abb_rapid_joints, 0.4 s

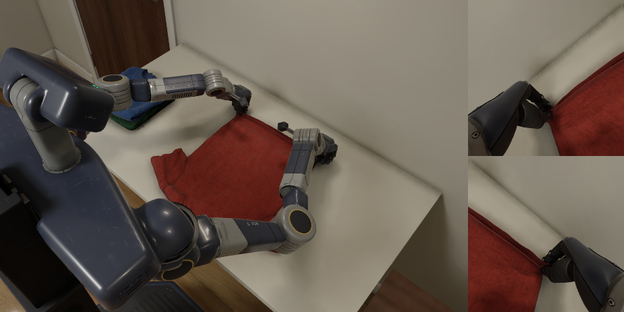R joints 21 69 -76 48 47 -50 30, 720 -165 822, 4 0 -100, 100 4 4, 0, tips 14 43 124, 22 53 126, 5 52 126, -12 47 122, -27 48 109. L joints 21 71 -83 49 48 -50 38, 716 158 822, 3 0 -100, -100 0 -3, 0, tips 15 -40 124, 22 -51 126, 7 -50 127, -13 -47 122, -27 -49 109. Torso joints 535. Base. Camera -117 -566 1897, 47 43 -77, 68 -74 0
T_ROB_R: MoveAbsJ [21.2,68.8,-76.4,47.9,46.7,-49.8,30.4], vmax, fine, tool0;
T_ROB_R: g_MoveTo 0.0;
T_ROB_R: Set_thumb [13.8,42.7,124.3];
T_ROB_R: Set_index [22.0,52.5,126.3];
T_ROB_R: Set_middle [4.7,51.7,126.0];
T_ROB_R: Set_ring [-12.1,47.1,121.7];
T_ROB_R: Set_little [-27.2,48.5,109.1];
T_ROB_L: MoveAbsJ [20.9,71.3,-82.7,49.2,48.0,-50.0,38.0], vmax, fine, tool0;
T_ROB_L: g_MoveTo 0.0;
T_ROB_L: Set_thumb [15.0,-40.1,124.3];
T_ROB_L: Set_index [21.7,-50.9,125.8];
T_ROB_L: Set_middle [7.1,-50.0,127.0];
T_ROB_L: Set_ring [-12.7,-47.4,121.9];
T_ROB_L: Set_little [-27.1,-49.1,109.4];
Set_torso [535.0];
Set_base [0.0,0.0,0.0];

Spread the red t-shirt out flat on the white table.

T_ROB_R: MoveAbsJ [20.8,68.9,-76.2,47.0,46.9,-49.5,30.0], vmax, fine, tool0;
T_ROB_R: Set_thumb [18.8,70.2,110.3];
T_ROB_R: Set_index [19.5,35.5,118.8];
T_ROB_R: Set_middle [4.7,44.7,121.5];
T_ROB_R: Set_ring [-12.6,50.6,122.3];
T_ROB_R: Set_little [-28.2,52.0,109.6];
T_ROB_L: MoveAbsJ [20.6,71.3,-82.6,48.4,48.1,-49.7,37.7], vmax, fine, tool0;
T_ROB_L: Set_thumb [18.5,-67.6,110.3];
T_ROB_L: Set_index [19.2,-35.9,118.3];
T_ROB_L: Set_middle [4.9,-40.8,120.7];
T_ROB_L: Set_ring [-12.7,-50.4,122.4];
T_ROB_L: Set_little [-27.6,-52.1,109.9];
Set_base [-0.1,0.0,0.0];
